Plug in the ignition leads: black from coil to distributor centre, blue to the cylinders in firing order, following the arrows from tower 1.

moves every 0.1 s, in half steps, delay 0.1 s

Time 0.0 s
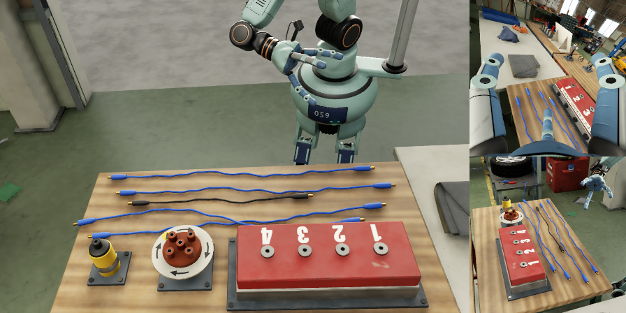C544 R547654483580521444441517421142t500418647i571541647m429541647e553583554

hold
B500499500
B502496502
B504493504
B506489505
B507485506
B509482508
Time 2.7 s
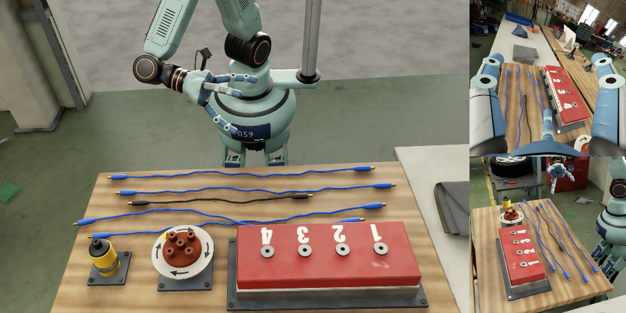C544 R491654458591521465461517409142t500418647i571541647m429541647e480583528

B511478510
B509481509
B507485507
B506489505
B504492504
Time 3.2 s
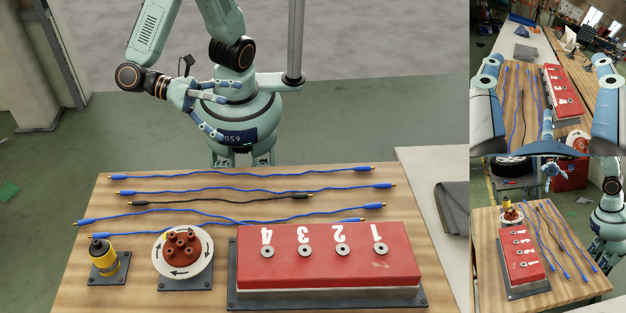C544 R483654453593521468465517408142t500418647i571541647m429541647e469583523

B502495502
hold
hold
hold
hold
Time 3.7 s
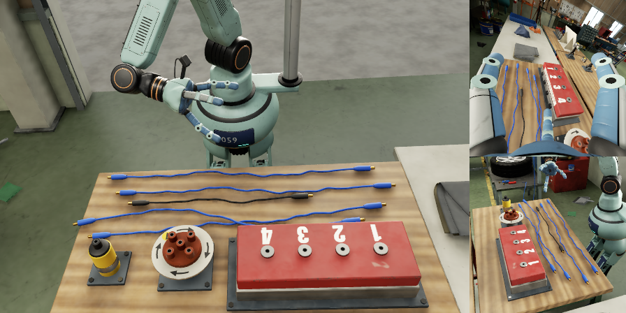C544 R481654452593521469465517408142t500418647i571541647m429541647e467583522

hold
hold
hold
R487508500501500502500t500504500i496498500m504498500
R475518502501498504500t500512500i490494500m510494500
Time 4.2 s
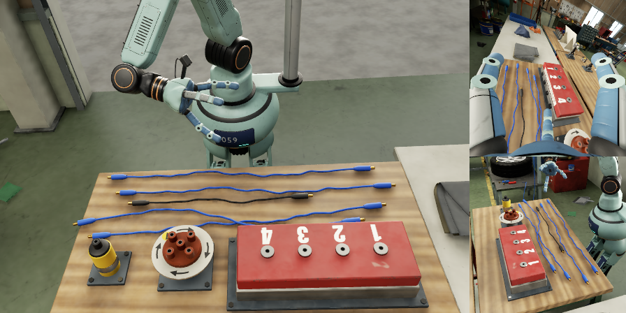C544 R481654452593521469465517408142t500418647i571541647m429541647e467583522

R469524502501492510500i490494500m510494500
R469524502503488520500t500510499i491495499m509495499
R473524501504484526500t500506500i491495500m509495500
R475524500503480528500t500505500i490495500m510495500
R473526501503476527500t500505500i490494500m510494500
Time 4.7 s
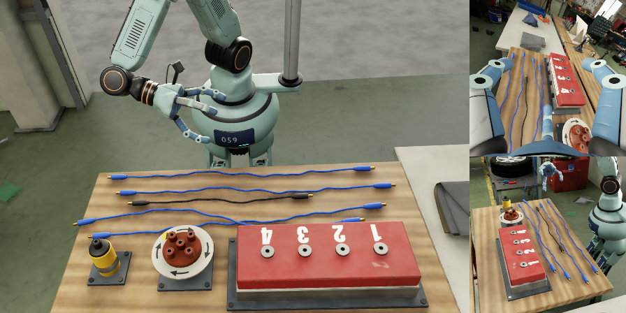C544 R474660453591534478471515405116t500433647i557533647m443533647e463585519

R471526501503474527500t500507500i490494500m510494500
R470528499502474525500t500508500i490494500m510494500
R473530501501472523500t500508500i490494500m510494500
R471530501499470522500t500508500i490494500m510494500
R468532500498468520500t500509500i490494500m510494500
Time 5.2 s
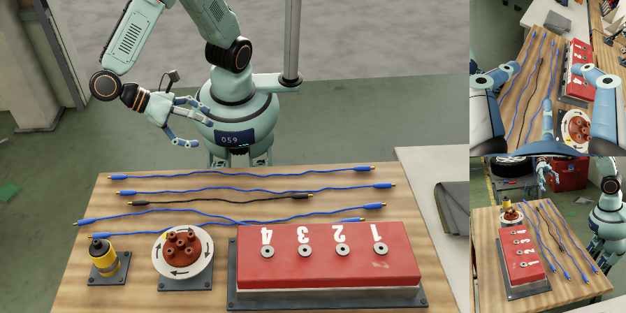C544 R466668454583555500492512401086t500444647i542524647m458524647e460588513

R466534501495468516500t500509500i489494500m511494500
R466536501494470515500t500511500i489494500m511494500
R467538503492468515500t500512500i489494500m511494500
R467538503490468514500t500512500i495497500m505497500
R465536501488468515500t500512500i495497500m505497500
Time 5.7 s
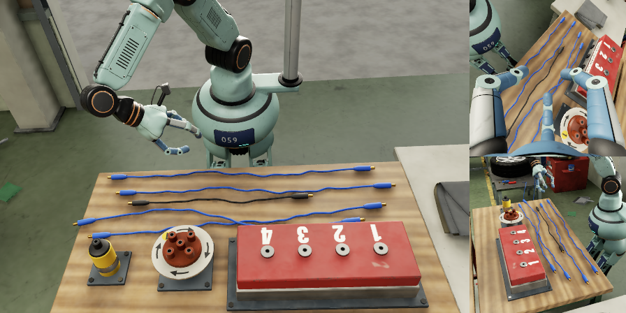C544 R456678455570568521521508403052t500459647i526515647m474515647e457594505

R465536501487470513500t500513500
R467536503485470513500t500511496i484491493m516491493
R467536503484470514500t500504500i499499500m501499500
R469534502482470515500t500501501i502501501m498501501
R471532501482472516500
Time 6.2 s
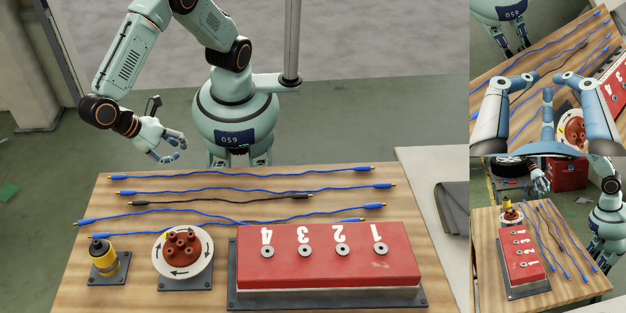C544 R446689455554579529548500412022t500476645i515509644m485509644e455597501

R471532501483472518500
R471530501483472518500
R473528501485474518500
R475528502485474520500
R475528502486474522500
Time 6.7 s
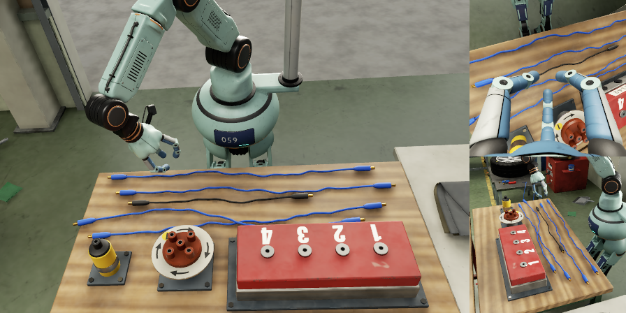C544 R438697456533590527570496429032t500476647i520512647m480512647e457596502

R477526501486474522500
R477526501487474523500
R477526501489474525500
R479526501489474525500
R479526501490476527500
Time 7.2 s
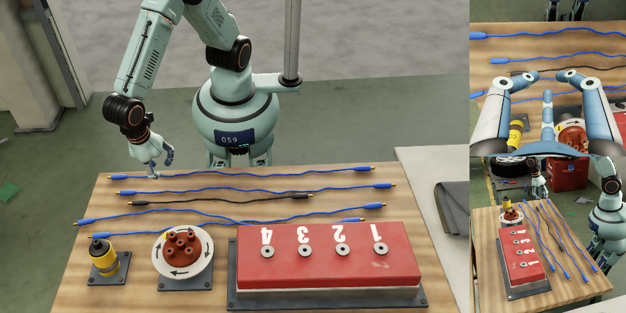C544 R430705456508597521586504449032t500476647i521512647m479512647e461593504

R480524503492476528500
R482526502494476527500
R481526500497478528500
R483524499497478528500
R484524501497478530500
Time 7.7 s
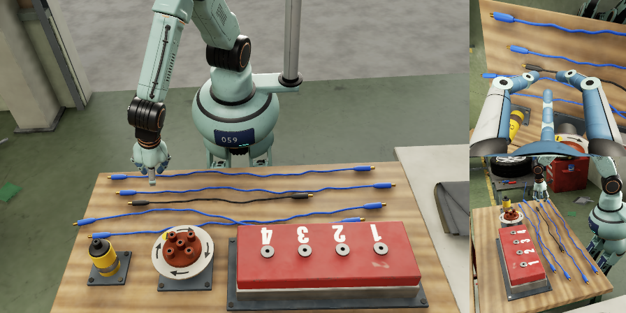C544 R424712456479597513592524468032t500476647i521512647m479512647e465591505

R484524501500478532500
R485526499502480531500
R487526498502480531500
R487524498502480531500
R487526498502482531500
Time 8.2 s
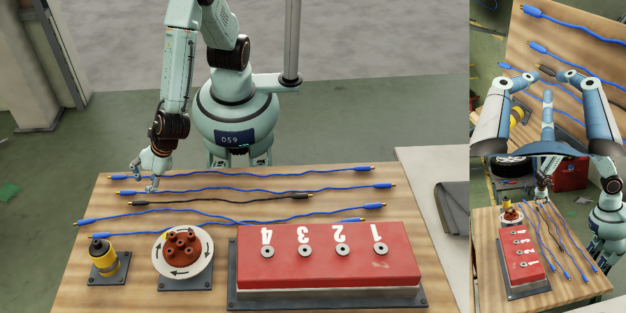C544 R419719456451587506586549487032t500476647i521512647m479512647e468594501

R487530498503486528500
R487534498504488524500
R487534498503492514500
R491528499500496506500
R496516499
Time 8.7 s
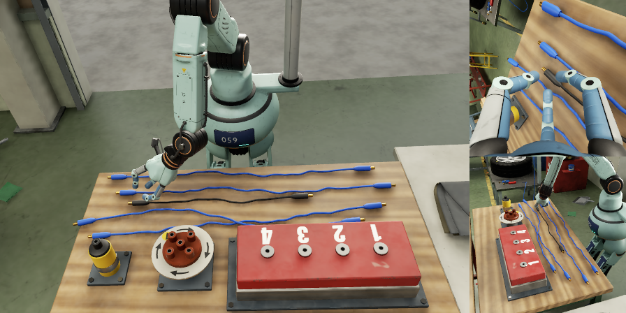C544 R416727455433574501574567499032t500476647i521512647m479512647e469602491

hold
hold
hold
R488520489t500503499i497498499m503498499
R479540482500498500500t500508497i491495496m509495496
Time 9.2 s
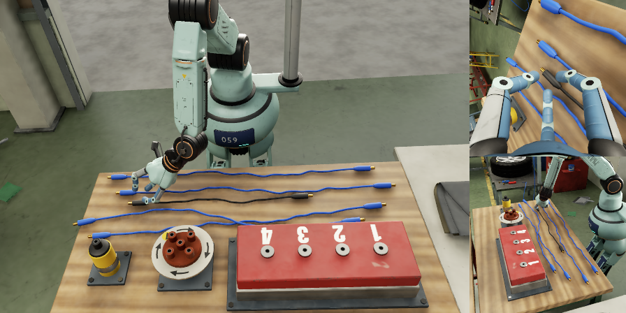C544 R415730455432574501574568499032t500476647i521512647m479512647e468603489

R483538487t500504498i496497498m504498498
R494526496t500507498i492495497m508495497
R500518500t500501502i500500503m500500503
R500516500i504503503m497502503
R499514498t500501502m495504502
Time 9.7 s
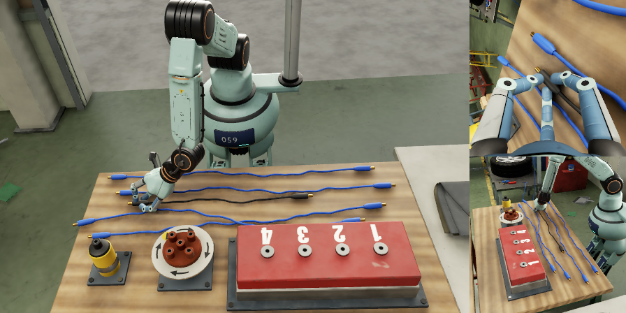C544 R412738453432574500574568499017t500483646i515506645m485506645e465610483

R497514499t500504500m496505501
Rt500502499i498503500m502502500
Rt500506497i493500499m506500499
hold
hold
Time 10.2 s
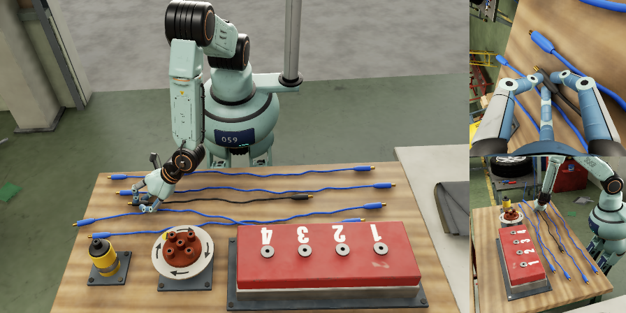C544 R412739452432574500574568499015t500483647i515504645m487504645e465611483

R496510501t500507497i493501498m506501498
Rt500508497i492500497m508500497
Rt500509496i491500496m509499496
R496502501i490499496m510499496
R496492501t500510495i489498495m511498495
R498474501t500510496i488497495m512497495
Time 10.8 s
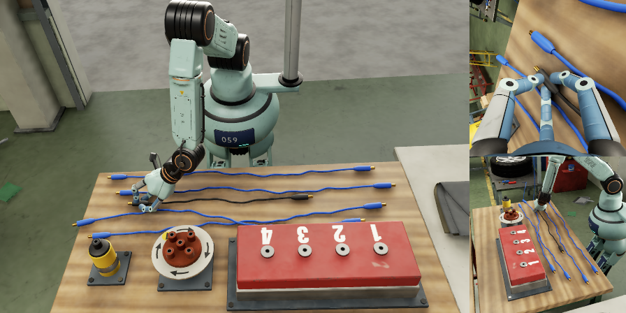C544 R412738453433574500574567499013t500486645i514505645m487504645e465610483

R499458498499502498500t500508497i487496494m513496494
R499450496490508495500t500507497i486495493m514495493
R497448492480514492500i485494492m515494492
R496452489475516489500t500507496i484493491m516493491
R495454485473518488500i483493490m517493490
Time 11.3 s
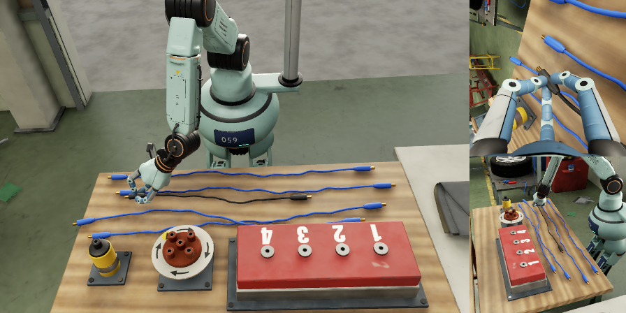C544 R412726451436577497576563487009t500491644i514505645m487505645e466602491

R495456485472520486500t500508495
R494458483472522486500t500507496
R494458483474522485500
R496460480474520485500i482493490
R493460479474520485500
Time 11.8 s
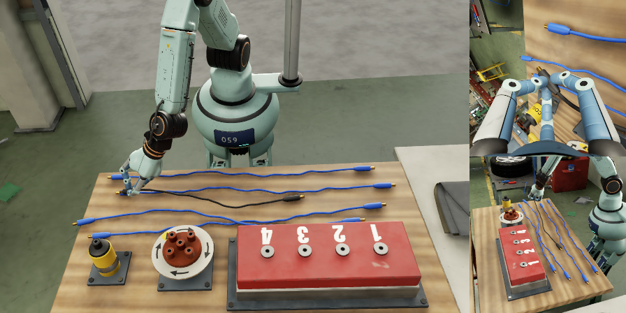C544 R411714446445583488578546458009t500492643i514505645m487505645e467594501

R493460479473522484500
R495462478475522483500
R494462477475520483500
R494462475475520483500
R494462475477522482500
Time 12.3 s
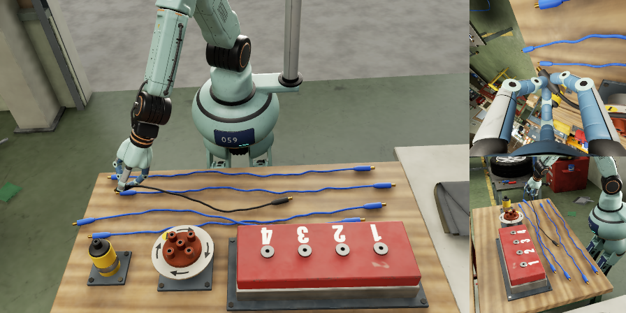C544 R409705440453586479573524436009t500492643i514505645m487505645e467589509

R493466473477522482500t500506497
R492466471477522482500
R492466471477522482500
R492468469477522480500
R492470469477522480500m518493490
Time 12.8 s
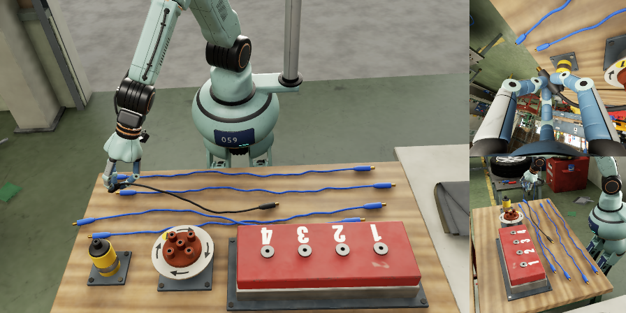C544 R407695432462587469559497419009t500491643i514505645m487505645e466587512

R493472466478522480500
R492472463478522480500
R489474461478520480500m517493490
R489478461478520478500
R489482461480522477500i481494490
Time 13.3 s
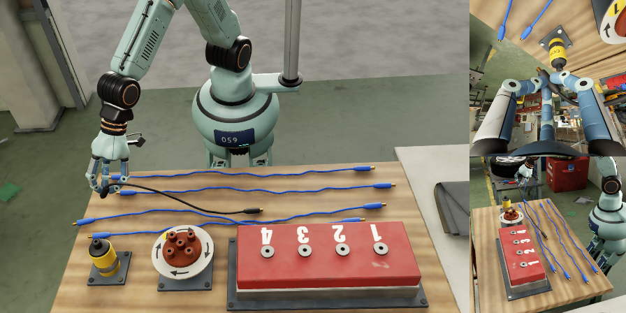C544 R405687422471586458538470412009t500491643i514505645m488505645e464588512

R489486460480522477500
R490490457480520477500
R490496457480520477500i481494489
R487502456480520477500
R486508458482520477500
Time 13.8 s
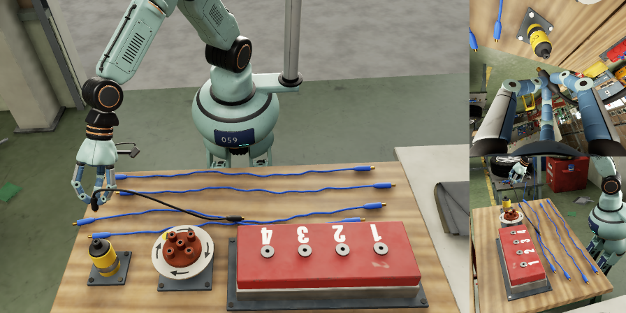C544 R402683409480582446508447416009t500491643i514505645m488505645e459591508

R489516461482518477500
R491528467482516478500i481495489
R491534473485512482500m517492490
R495534485492508490500t500505497
R499530496t500508496i482493490
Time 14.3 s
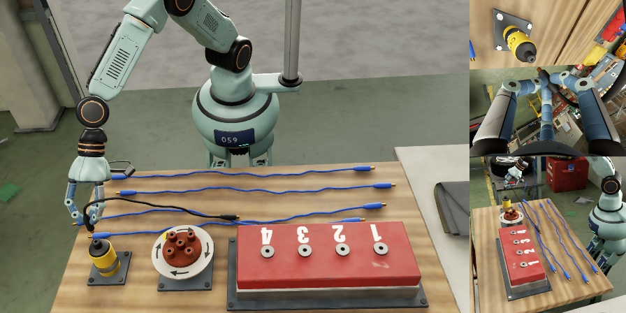C544 R399689401487577438486436424008t500491643i514505645m487505645e453598501

R502516499
hold
R500500500
R501500502499500498500
hold
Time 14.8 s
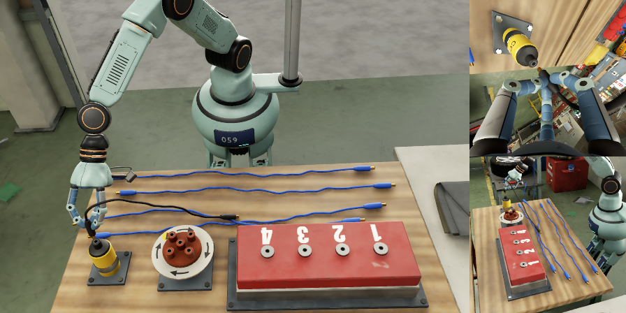C544 R399693400487577437484436425008t500492643i514505645m487505645e452599500

R500500500500500500500
R500502500
R504508505504500499500
R505512509507500496500
R501514504
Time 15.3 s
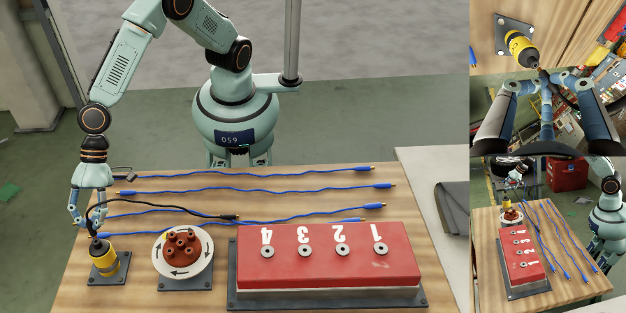C544 R400694401488578439483437424008t500492643i514505645m487505645e452599500

R495514497
R491516492
R491514491
R494508494
R500506500
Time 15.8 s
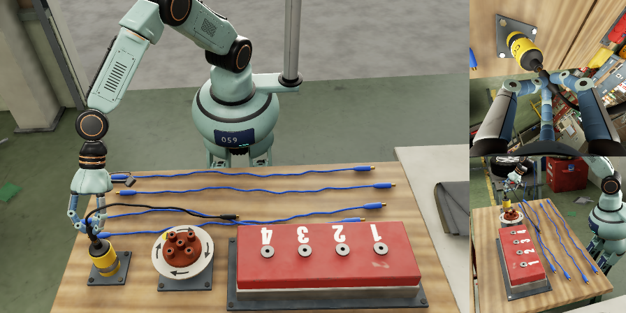C544 R398698399488579439483438423008t500492643i514505645m487505645e450602497

hold
R503506501
hold
hold
hold
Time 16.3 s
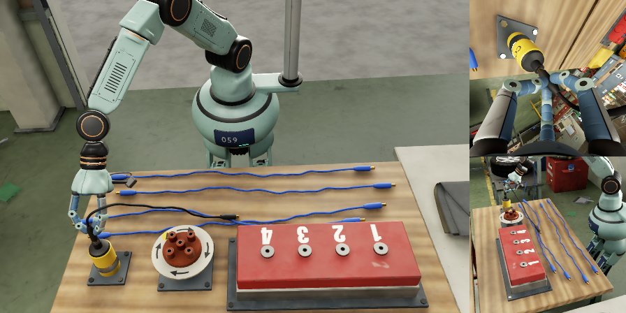C544 R398699400488579439483438423008t500492643i514505645m487505645e450602497

R499504498
R499508498
R501510502
R503510503
hold
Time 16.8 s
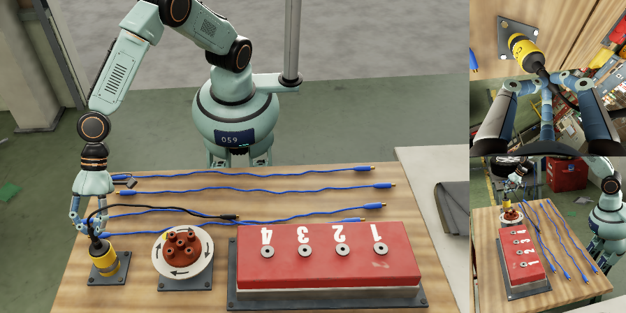C544 R399700400488579439483438423008t500492643i514505645m487505645e450603497

R499506498t500506497
hold
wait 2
Rt500503498i490496495m509496495
Rt500500499i499500500m501500500
Rt500498500i502501500m498501500
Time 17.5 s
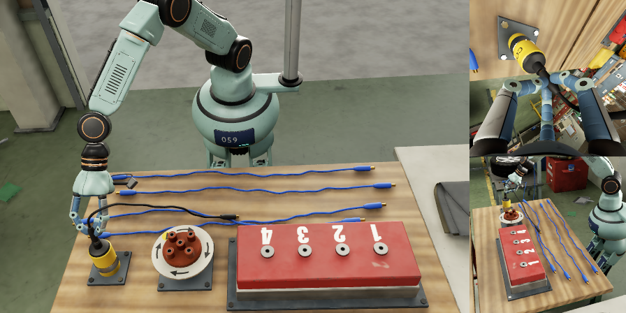C544 R399700400488579439483438423008t500493643i514505645m487505645e450603497

Rt500496501i503502500m497502500
Rt500490502i505504500m495504500
Rt500489503i506506501m494505501
Rt500491503i503504501m496504501
Rt500495502i500502501
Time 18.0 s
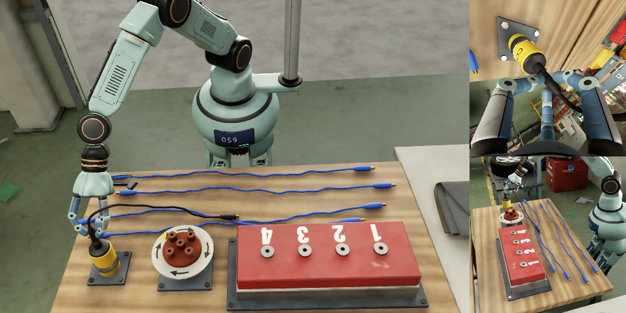C544 R399701400488579440483438423020t500485644i518508646m483508645e449603497

R501494497504500499500t500497501
R503488497510500499500
R502480493516500499500
R501474489522500497500t500499500
R496476489524500496500i500501500
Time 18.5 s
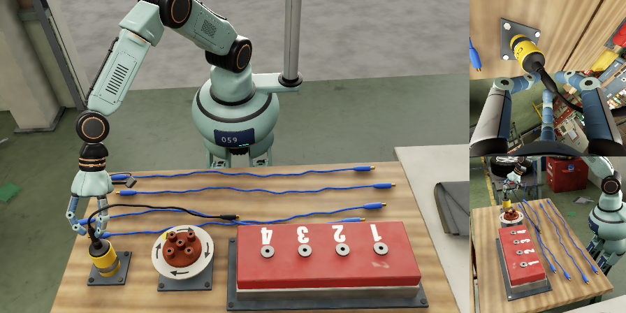C544 R399698399489583445482444419029t500478647i519511647m480511646e450603496

R495484491522500497500i501501500
R498494494516500499500
hold
Ri501501500
hold
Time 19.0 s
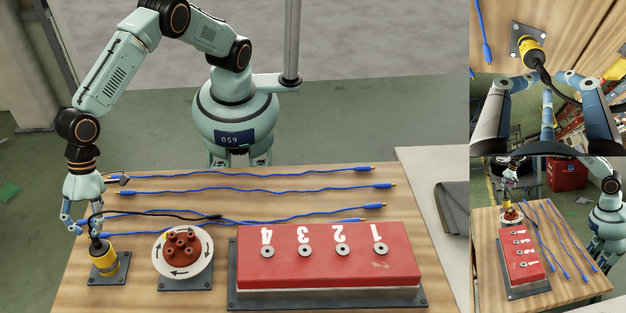C544 R399695397491591459482458411029t500477646i520511647m480511646e449607492

Rt500505500i496498500m504498500
hold
Rt500505500i496498500
Rt500505500i495498500m504498500
Rt500505500i495498500
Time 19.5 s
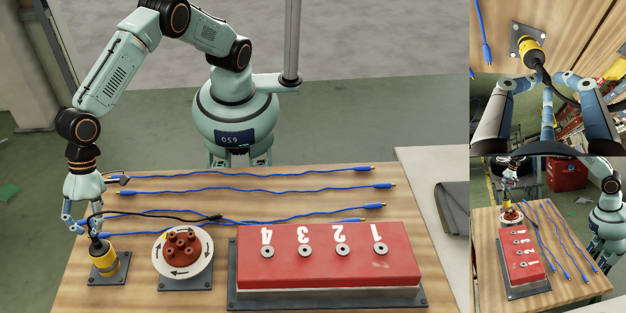C544 R399695397491591459482458411021t500482646i516509647m484509646e449607492

Rt500505500i495498500m504498500
Rt500505500i495497500m504498500
Rt500499500i499499500m504498500
Rt500502499i497498498m501499499
Rt500513494i484491491m514492492
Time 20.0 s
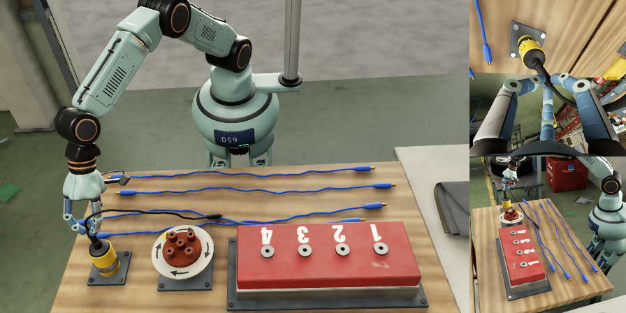C544 R399695397491591459482458411012t500487647i512507648m487507647e449607492

Rt500522488i474485481m524486482
Ri475486483m523487484
Rt500512494i481490488m518490489
Rt500506497i487493492m513493493
Rt500502499i492496496m508496496
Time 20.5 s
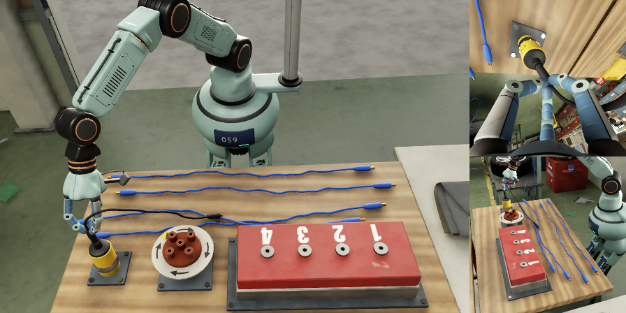C544 R399695398491591459482458411004t500493644i510505646m489506646e449607492

Rt500502499i493497496m507497497
hold
R501502502
R500502506
R501504508i492496496
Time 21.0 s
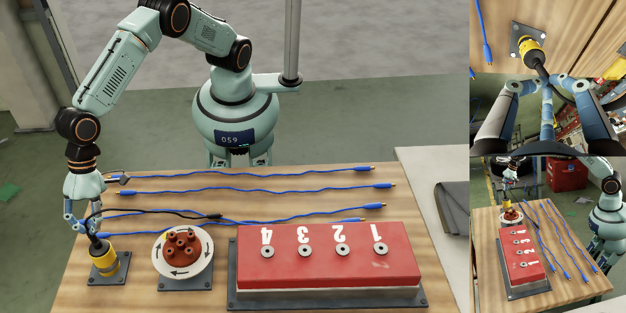C544 R399695398491591459482458411006t500492645i510505646m488506646e449607492

R503508508t500504498i491496495m509496495
R502512506i490495495m510495495
R501516502t500505498i488494494m511494494
R497520499t500506497i487494493m512494494
R499524498t500506497i486493492m513493493
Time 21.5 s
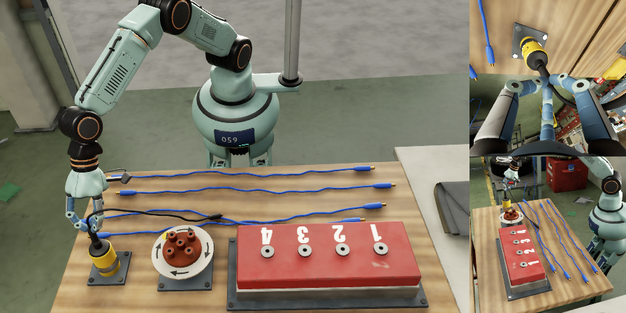C544 R399696399491590458482457412005t500493645i510505646m488506646e450606493

R499524498t500507496m514492492
R499524498i485491491m515491491
R497524499t500507496i484491490m516491491
R500524500t500508496i483490489m517490490
R502524499i482489488m518489489
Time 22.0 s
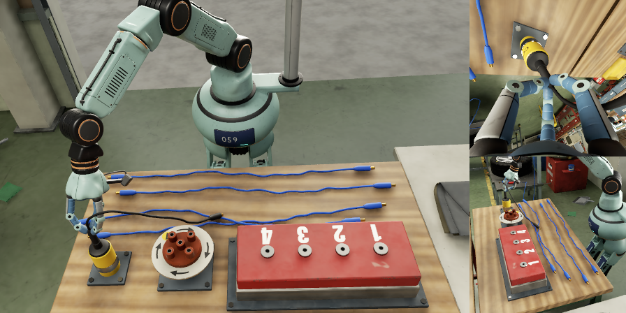C544 R399697399491590458482457412005t500495643i510506646m488507646e449607493

R504524501t500509495i481489488m519488488
R504518501i480488487
R502510499t500509494i479487486m521487486
R500502500t500510494i478487485m522486485
R500496500t500511493i477487484
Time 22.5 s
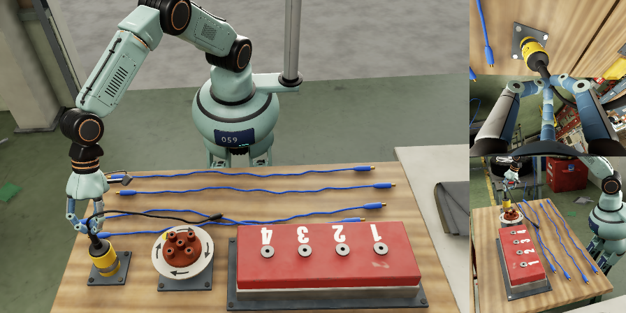C544 R399697399491590458482457412004t500496643i510506646m488508646e449606493

R500494500i476486484m524486484
Rt500513492i476487483m525486483
Rt500512493m524488484
Rm524488484
hold
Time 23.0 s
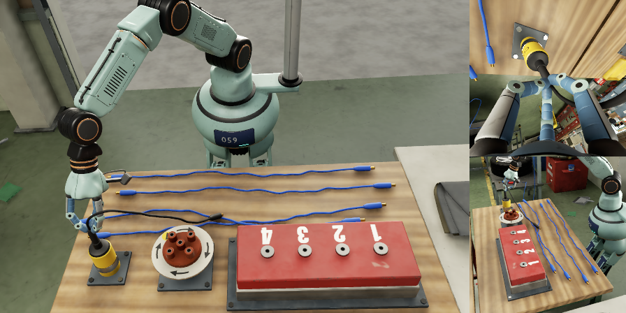C544 R399696399491591459482458411001t500497643i509503646m488505646e449606493

Rt500510494i478489484m522489485
Rt500502498i487495492m514494492
Rt500491503i500503499m502501499
Rt500485505i505507501m497504501
Rt500487504i506508501m496505501
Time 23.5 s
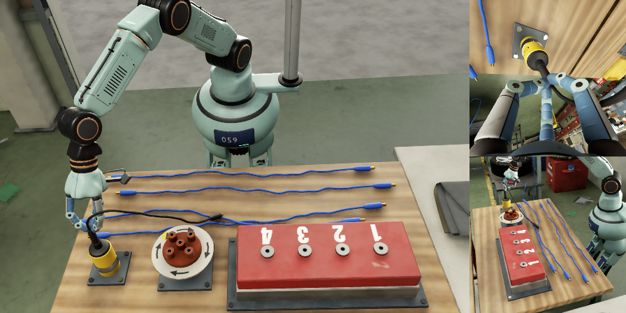C544 R399696399491591459482458411004t500493644i511502645m488504646e449606493

Ri505507502m496505501
Ri504505501m498502500
hold
R501494502t500496500i506504500m497502500
R503480508
